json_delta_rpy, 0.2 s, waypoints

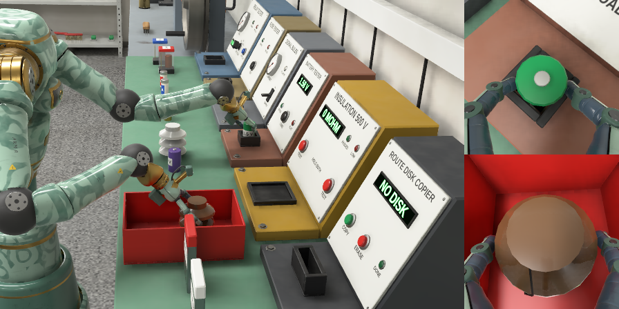R 410 -247 65, 71 1 -71, 1 -100 0, 73, tips 0 -40 96, 0 45 96. L 596 205 73, 52 41 -75, 62 -78 0, 33, tips 0 21 95, 0 -23 96. Camera 297 -1381 700, 15 90 -40, 99 -14 4

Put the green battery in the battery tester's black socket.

{"right": {"position": {"x": -1.3, "y": -0.4, "z": 6.2}, "grip": 1.00, "thumb": {"thumb_x": 0.0, "thumb_y": -11.0, "thumb_z": -0.5}, "index": {"index_x": 0.0, "index_y": 6.7, "index_z": 0.0}}, "left": {"position": {"x": -1.7, "y": -1.4, "z": 6.8}, "rotation": {"roll": 0.0, "pitch": -0.1, "yaw": 0.0}, "grip": 0.97, "thumb": {"thumb_x": 0.0, "thumb_y": 25.0, "thumb_z": 0.6}, "index": {"index_x": 0.0, "index_y": -25.9, "index_z": -0.4}}}
